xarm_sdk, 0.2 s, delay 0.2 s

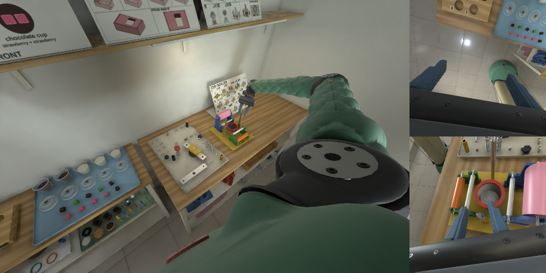R 619 -775 173, -23 62 -75, 94 34 -1, 36. L 624 633 595, 0 0 -100, 0 -100 0, 110. Base. Head -38 47. Camera 123 -50 831, 54 -42 -73, -61 -79 0
right.set_servo_cartesian([619.1, -775.2, 172.7, -179.6, -41.6, 109.4])
right.set_gripper_position(280)
left.set_servo_cartesian([624.1, 632.9, 594.9, -180.0, 0.0, -0.1])
left.set_gripper_position(850)
base.move(0.0, 0.0, 0.0)
head.move(-37.6, 46.9)

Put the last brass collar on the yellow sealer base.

right.set_servo_cartesian([583.7, -691.9, 212.5, -179.9, -41.9, 125.9])
left.set_servo_cartesian([625.2, 633.5, 594.3, -180.0, 0.1, 0.0])
base.move(0.1, -0.1, 0.0)
head.move(-37.5, 46.9)
